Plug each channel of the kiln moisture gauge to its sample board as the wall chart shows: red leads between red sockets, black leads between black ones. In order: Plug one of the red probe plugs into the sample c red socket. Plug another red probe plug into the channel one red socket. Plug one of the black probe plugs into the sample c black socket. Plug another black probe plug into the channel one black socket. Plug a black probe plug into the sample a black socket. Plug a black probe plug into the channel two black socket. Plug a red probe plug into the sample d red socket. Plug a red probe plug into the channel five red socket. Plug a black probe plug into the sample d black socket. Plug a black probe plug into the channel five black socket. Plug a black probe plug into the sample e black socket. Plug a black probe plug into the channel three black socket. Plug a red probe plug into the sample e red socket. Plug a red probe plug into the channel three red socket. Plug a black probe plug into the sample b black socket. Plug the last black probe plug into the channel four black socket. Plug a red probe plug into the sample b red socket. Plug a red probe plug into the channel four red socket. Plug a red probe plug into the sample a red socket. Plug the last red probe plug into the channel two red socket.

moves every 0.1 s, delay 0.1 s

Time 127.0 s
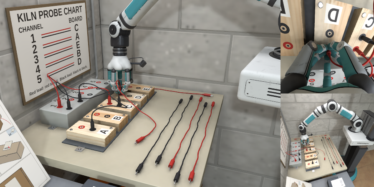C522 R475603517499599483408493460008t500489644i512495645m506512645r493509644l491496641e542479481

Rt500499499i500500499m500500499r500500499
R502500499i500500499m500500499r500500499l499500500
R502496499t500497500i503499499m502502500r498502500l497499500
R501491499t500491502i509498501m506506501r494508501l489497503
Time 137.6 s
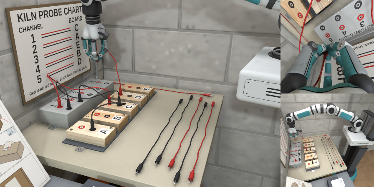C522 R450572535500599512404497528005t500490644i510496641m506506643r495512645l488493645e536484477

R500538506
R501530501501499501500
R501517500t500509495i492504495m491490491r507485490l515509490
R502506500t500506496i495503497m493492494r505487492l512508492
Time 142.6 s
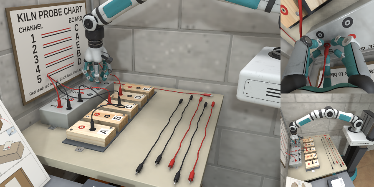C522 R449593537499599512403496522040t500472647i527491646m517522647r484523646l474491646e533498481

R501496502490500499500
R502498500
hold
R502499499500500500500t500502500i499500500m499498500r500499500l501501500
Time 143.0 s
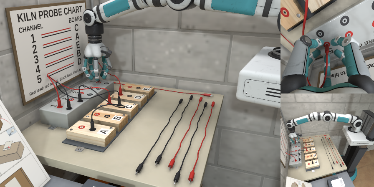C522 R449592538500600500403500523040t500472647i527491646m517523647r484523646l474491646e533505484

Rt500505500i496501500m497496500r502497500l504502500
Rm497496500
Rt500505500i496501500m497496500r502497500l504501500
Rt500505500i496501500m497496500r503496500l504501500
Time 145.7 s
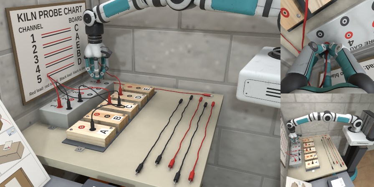C522 R449592537500600500403500523005t500489645i509497647m506507646r493509646l489496646e533505484

Rt500523484r521471471
Rt500523483i467510471m480473472r521471470l535511470
Rt500524482i467510470m479473471r521470469l535511468
R502498500i466510469m479472470r521470468l536512467
R502500500t500525481i465510468m478472469r522469467
R502502500m478471468r522469466l537512465
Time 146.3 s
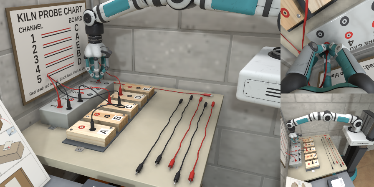C522 R449592537500600500403500523005t500489645i509497647m506507646r494509646l489496646e533505484

R502504499i465511468l537512466
R502506499
R502507499
R502509499
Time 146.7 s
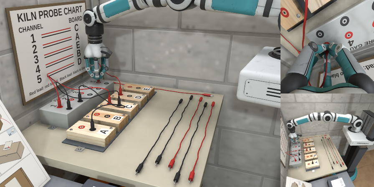C522 R449593537500600500403500523005t500489645i509497647m506507646r494509646l489496646e533506484

R502510499
R502512499i466510469
R502513499
R502512500
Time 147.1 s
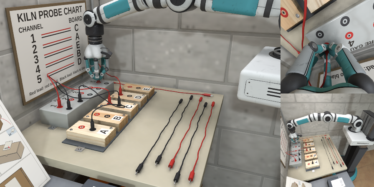C522 R449594537500600500403500523005t500489645i509497647m506507645r494509646l489496646e533508484

R502513500t500526481i465512466m478471468l536512467
hold
hold
R502510499t500514491i479507485m488483486r513483486l521507486
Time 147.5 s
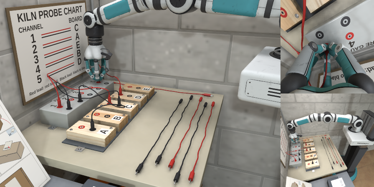C522 R449594537500600500403500523005t500489645i509497646m506507645r494509646l489496646e532508484

R502507499t500500499i499500500m500499500r500499500l501500500
R502504499t500499500i500499500m501500500r499500500l499500500
R503501499i500500499m500501500
Rt500500499i500500499r500500499l500500499
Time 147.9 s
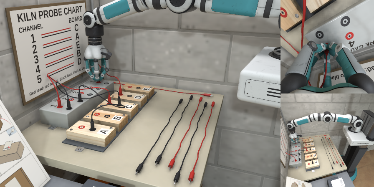C522 R449594537500600500403500523008t500487646i510496647m507508646r493510647l487495647e533508484

R502498500t500500499i501500499m500501499r500500499
R502495500t500496499i504499499m503504499r498504499l497499499
R502490500t500490500i510497499m506509499r495508499l492497499
R502477500501500501500t500487501i512497500m507510501r493510500l489496500
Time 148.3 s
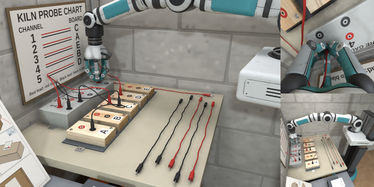C522 R449594537500600500403500523012t500485645i512496646m508510645r492511646l485495646e533506484

R503465499501500503500t500492502r495507501l492498501
R502450499502500504500t500498501l496499501
R503441500503500505500
R502437500504500506500
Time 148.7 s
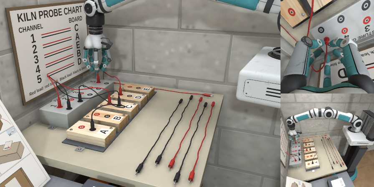C522 R449580537497600502403496523034t500474647i523493646m514519646r486520646l476492646e535493482

R504438499504500505500
R510445497503499504500m500501500
R519455495502499503500
R535472492500498501500
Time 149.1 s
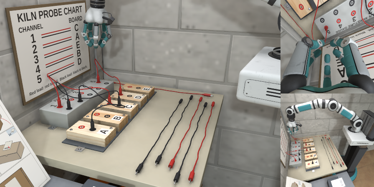C522 R452551537488599508403486521034t500475647i524492646m515520646r486520646l476492646e546469476

R549488489499497499500
R558498487498497498500
R561502486498496497500
R561507486498496496500
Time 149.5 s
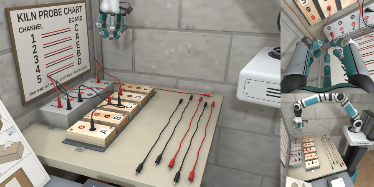C522 R473547531488599506402487517034t500475647i524493646m515520646r486520646l476492646e561451469

R559513487498497496500
R556523487498497496500
R552531488498496496500
R548537489498497497500
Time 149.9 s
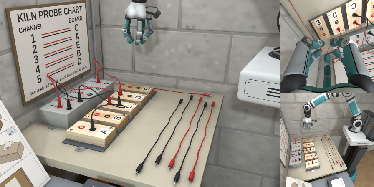C522 R498555525493600503401493512034t500475647i524492646m515520646r486520646l476492646e572443465

R545541489499497497500
R544545489499497497500
R542546490499498498500
R541547491499498498500
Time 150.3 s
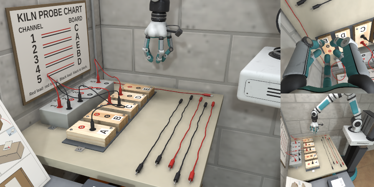C522 R518574520497600501400497508034t500475647i524492646m515520646r486520646l476492646e574443468

R539547491499498498500
R533543492500498498500
R527538493500498498500
R517527495
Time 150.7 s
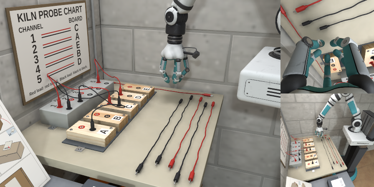C522 R533594517499600500400499505034t500475647i524492646m515520646r486520646l476492646e572448475

R508516498
R503506499
hold
hold
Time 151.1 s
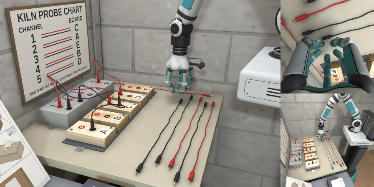C522 R536600516500600500400500504034t500475647i524492646m515520646r486520646l476492646e570450477

hold
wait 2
R500500500
R500501500
hold
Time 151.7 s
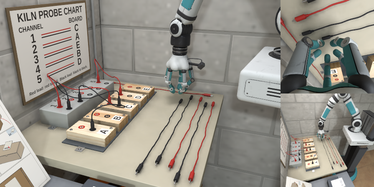C522 R536600516500600500400500504034t500475647i524492646m515520646r486520646l476492646e570450477

hold
R501499500
hold
R502502500
R504506498
R505511496500501500500
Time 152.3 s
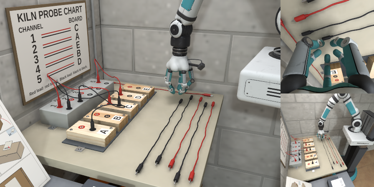C522 R537602516500600500400500504034t500475647i524492646m515520646r486520646l476492646e570450478

R507515495500502500500
R507516495
R505514497500501500500
R504512497
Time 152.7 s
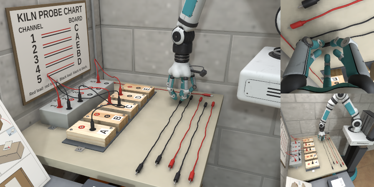C522 R539609514501600500400501506034t500475647i524492646m515520646r486520646l476492646e567454481

R502509499
R502507499
R501507499
R501507498
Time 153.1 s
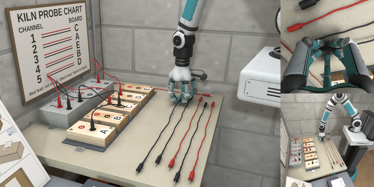C522 R539611514500600500400500507034t500475647i524492646m515520646r486520646l478493645e566455482

Rl498500503
R501506497500500500500t500503500i497501500m498498500r501498500l498500503
R501506497502500499500t500507500i494502500m496495500r503495500l502501503
R501507497503500498500t500510500i491503500m494492500r505492500l505503503
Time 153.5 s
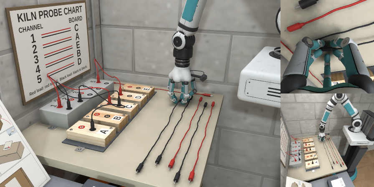C522 R539611514501600503400501507032t500477647i523493646m514519646r486520646l479492644e566456482

R501507496503500498500t500505500i495501500m494492500r506492500l506503503
R501508496503500498500t500505500i501499500m497496500r503496500l508503502
R502509497503500498500t500503500m501500499r503497500l504502501
R502510497502500499500t500505500r503496500l501501500
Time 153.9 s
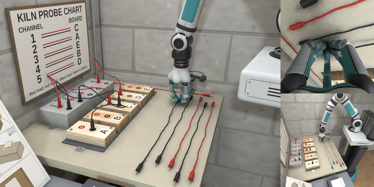C522 R539611515504599510400504507016t500485647i520493647m510514648r491512647l482493647e564455480

Rt500500499r503496500
Rt500499499r503495500
Rt500502499i501500500m501499500r501498499l501501500
Rt500509497i492503497m496493496r506492494l509504496
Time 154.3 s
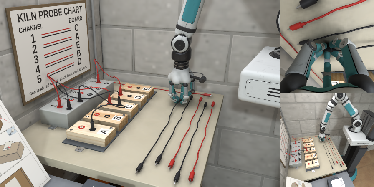C522 R539611514505599512400504507014t500485647i520493646m510515646r493509648l481493646e563455479

Rt500515493i484506492m491486491r511486488l517506491
Rt500518489i480507488m488482487r513481483l522508487
Rr513481484
Rt500516490
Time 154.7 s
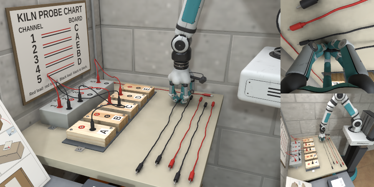C522 R539612515505599512400504507009t500488646i515493644m507513645r495509646l483494644e563455480

Rl519506490
Ri486508490
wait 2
R500503495497500501500
R499499493496499501500
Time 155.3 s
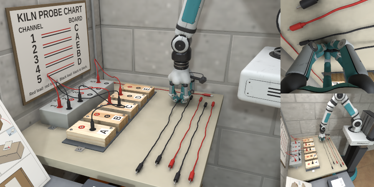C522 R539612514505599512400504507009t500488646i514492644m507513645r495509646l484495643e563455480

R498491490495498502500
R495483488494496502500
R491477485493491502500t500511494i493507495m495489493r508486490l506500498
R486475484493485502500t500513493i491508494m493487492r509484489l508500497
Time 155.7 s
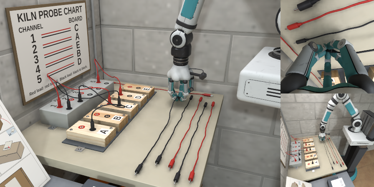C522 R536605509502600504400502499008t500488646i513492643m507513645r495509646l488497642e566451475

R483483489496477502500t500512493i492508495m494488492r508485489l507500497
R482492496498470501500t500514492i490509493m493486491r511483487l509501495
R482498500499467500500t500515490i488509491m492484489r512482484l511501493
R483499501499466500500t500516490i487510491r513481484l512502493
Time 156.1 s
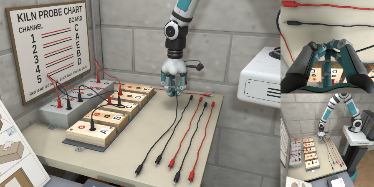C522 R529601506500600500406500465008t500488646i513492643m507513645r495509646l488497643e567449472

R483500501499465500500l512501493
R483500501500465500500m491484488
R482500501500465501500
R482500501500465501500
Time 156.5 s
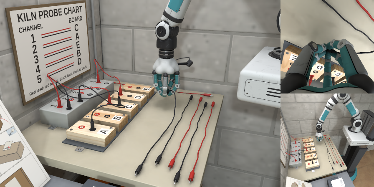C522 R521601506501600500437500422008t500488646i513492643m506513644r495509646l488497643e563451472

R483499501500465501500
R483500501500467500500
R482503503500475500500
R482505505500483501500t501516490i488511491m492484489r513482485l512500493
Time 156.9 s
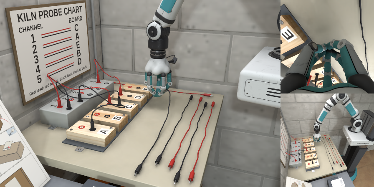C522 R512602507501600500486500401008t500488646i513492643m506513644r495509646l488497643e558455473

R485504505500491501500t501513492i491511493m494486491r511484487l509499495
R488502504t501511493i494510495m496489493r509487490l506498497
R491500504t501511493
R492497504t501511493m495488493
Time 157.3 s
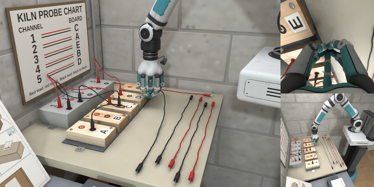C522 R506603509500600500494500400009t500488646i514493643m507513644r495509646l488496643e555458474

R493496504t501511494l505499498
R493495504t501510495i492509495l507503496
R495496502i491505494m495489493r508489491
R496496502i490504494
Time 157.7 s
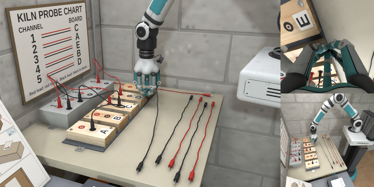C522 R503602510500600500494500400005t500491645i515494644m506513644r496506645l490496642e554459474

R499495501t500508495m495488493
R501490500
R501479500
R500467500500501500500
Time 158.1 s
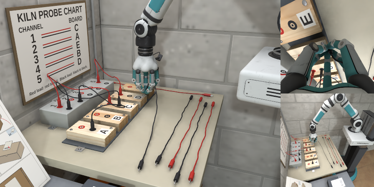C522 R502598511500600500494500400005t500491645i515493644m506513644r496506645l490497642e555458473

R499455500500502499500
R497447501500503499500
R493448501499506499500t500510494i489506493m493487492r509487490l508503495
R489456501498511497500t500511493i487507492m492485491r510486489l510504494
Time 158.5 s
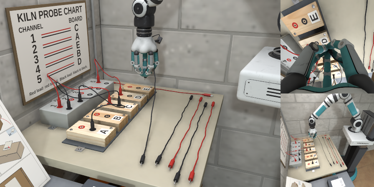C522 R500576511501600500488500401005t500491645i514493644m506513644r496506645l490497642e564448466

R479473503497519496500t500513492i485508490m491484489r511484487l512504492
R472489504497526495500
R471503504496527495500m491484489
R475513503496524496500
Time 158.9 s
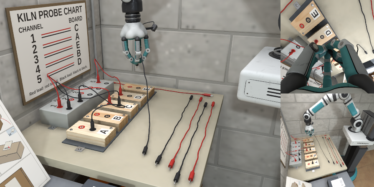C522 R490568512506600495459498409004t500492645i514493643m506513644r496506645l490497642e560450467

R485528502497516498500
R494540501499508499500
R499544501500503500500
R500541500500501501500
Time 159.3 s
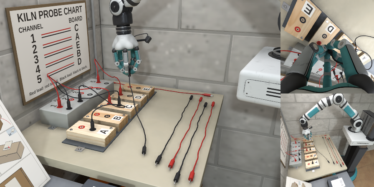C522 R484582513509599490441497419004t500492645i514493643m506513644r496506645l490497642e550461473

R500530500500501501500
R501517500
R501507500t500510493i488507492m493486491r510487489l509503494
Rt500508495i491506495m495489493r508489492l506502497
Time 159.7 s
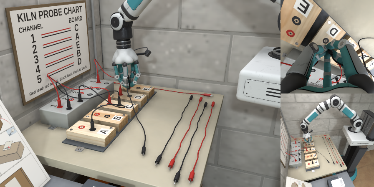C522 R484594513508599490440497420004t500492645i514493644m506513644r496506645l490497642e546468476

hold
hold
R502499501499500500500
R502501502498500501500
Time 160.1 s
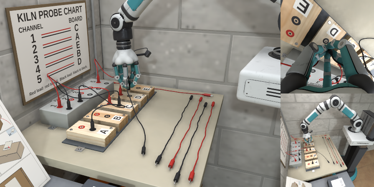C522 R484594513508599489440496420004t500491645i514493644m506513644r496506645l490496642e546468476

R502503502497500501500
R502503502497500501500
R502503503497500501500
R502504503496500501500
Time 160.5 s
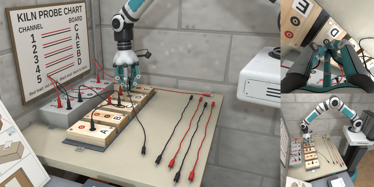C522 R484596514506599485440492420004t500491645i514493644m506513644r496506645l490496642e546470478

R502504503
R501504502498500500500
R502504500
R502505500
